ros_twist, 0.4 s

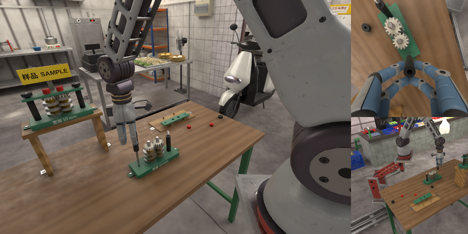R 693 -261 153, 0 0 -100, -27 96 0, 14, tips 19 -14 146, 18 15 146, -18 6 143, -18 -6 143. Base. Camera 501 223 516, 5 -87 -49, -100 -5 -2

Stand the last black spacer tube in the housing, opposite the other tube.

twist: {linear: {x: -0.001, y: 0.004, z: -0.117}, angular: {x: 0.00, y: 0.00, z: 0.00}}
gripper: {position: 0.000}
thumb: {thumb_x: 0.000, thumb_y: 0.000, thumb_z: 0.000}
index: {index_x: 0.000, index_y: 0.000, index_z: 0.000}
middle: {middle_x: 0.000, middle_y: 0.000, middle_z: 0.000}
ring: {ring_x: 0.000, ring_y: 0.000, ring_z: 0.000}
cmd_vel: {linear: {x: 0.000, y: 0.000}, angular: {z: 0.000}}
